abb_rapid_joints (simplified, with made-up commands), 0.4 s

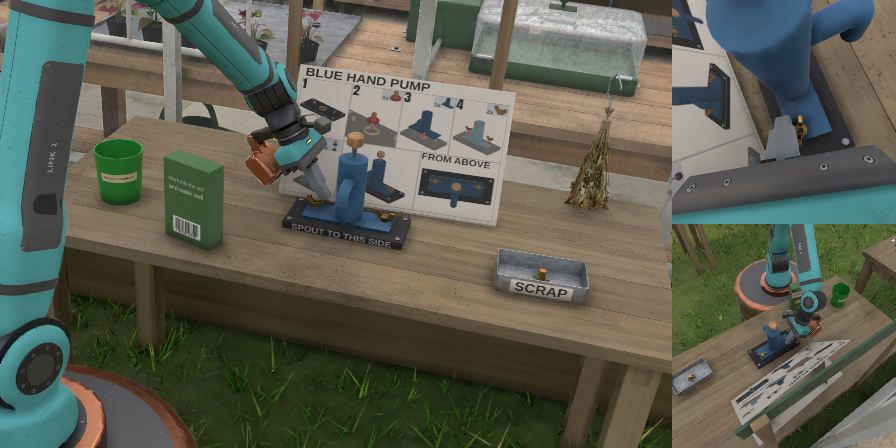R joints 27 12 120 -43 45 -69, 582 -392 685, -7 -51 -85, -96 28 -9, 0. Camera -863 -533 1437, 87 7 -49, 12 -99 8
MoveAbsJ [27.3,11.7,120.4,-43.4,45.5,-68.9], v10, fine, tool0;
g_MoveTo 0.0;

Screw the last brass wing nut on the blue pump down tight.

MoveAbsJ [27.4,11.6,120.7,-41.6,52.1,-73.7], v80, fine, tool0;
g_MoveTo 0.2;
